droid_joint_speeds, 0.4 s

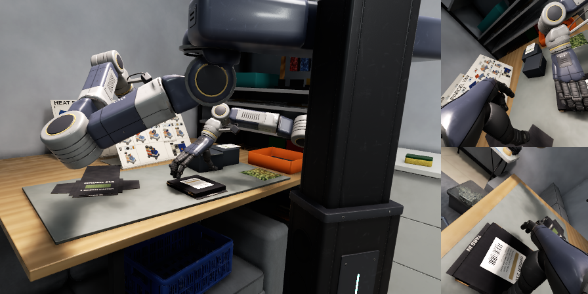R joints -4 61 -65 62 85 -75 -61, 428 149 53, 1 1 -100, -43 90 1, 96, tips 15 -37 106, 21 130 107, 4 130 108, -12 131 104, -31 125 83. L joints 80 66 -60 102 88 -78 -23, 469 327 221, 14 -10 -99, -80 57 -17, 50, tips 15 -2 125, 15 -92 126, 6 -44 74, -10 -41 66, -22 -39 59. Torso joints 623. Base. Camera -548 382 363, 93 -30 -20, -30 -95 4

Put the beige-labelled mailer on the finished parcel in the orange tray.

[0.00, -0.06, -0.09, -0.11, 0.03, 0.11, -0.13, 0.00, 0.000, 0.000, 0.000, 0.000, 0.000, 0.000, 0.000, 0.000, 0.000, 0.000, 0.000, 0.000, 0.000, 0.000, 0.000, 0.00, 0.00, 0.00, 0.00, 0.00, 0.00, 0.00, 0.48, 0.000, 0.000, 0.000, 0.000, 0.000, 0.000, 0.000, 0.000, 0.000, 0.000, 0.000, 0.000, 0.000, 0.000, 0.000, -0.001, 0.000, 0.000, 0.000]
